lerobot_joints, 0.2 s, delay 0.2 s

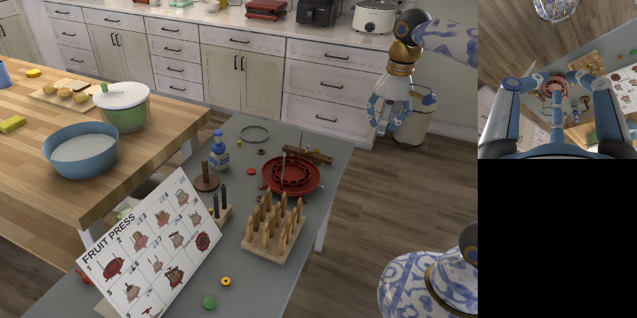R joints 23 -5 0 93 0 93 -61, 362 -125 1232, 0 0 -100, 78 63 0, 32, tips 0 -24 147, 21 12 146, -21 12 146. Torso joints 534. Base. Camera 225 701 1703, 47 -64 -61, -81 -58 -1
{"j1.pos": 22.7, "j2.pos": -5.2, "j3.pos": 0.3, "j4.pos": 92.6, "j5.pos": 0.2, "j6.pos": 92.6, "j7.pos": -61.4, "grip.pos": 22, "thumb_x.pos": 0.0, "thumb_y.pos": -23.5, "thumb_z.pos": 146.7, "index_x.pos": 21.0, "index_y.pos": 11.6, "index_z.pos": 146.5, "middle_x.pos": -21.0, "middle_y.pos": 11.6, "middle_z.pos": 146.5, "t1.pos": 533.7, "forward.pos": 0.0, "left.pos": 0.0, "turn_left.pos": 0.0}

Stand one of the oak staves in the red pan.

{"j1.pos": 22.7, "j2.pos": -5.4, "j3.pos": 0.3, "j4.pos": 92.7, "j5.pos": 0.2, "j6.pos": 92.6, "j7.pos": -61.3, "grip.pos": 22, "thumb_x.pos": 0.0, "thumb_y.pos": -23.7, "thumb_z.pos": 146.7, "index_x.pos": 21.3, "index_y.pos": 11.9, "index_z.pos": 146.6, "middle_x.pos": -21.3, "middle_y.pos": 11.9, "middle_z.pos": 146.6, "t1.pos": 533.6, "forward.pos": 63.3, "left.pos": -74.5, "turn_left.pos": 5.1}
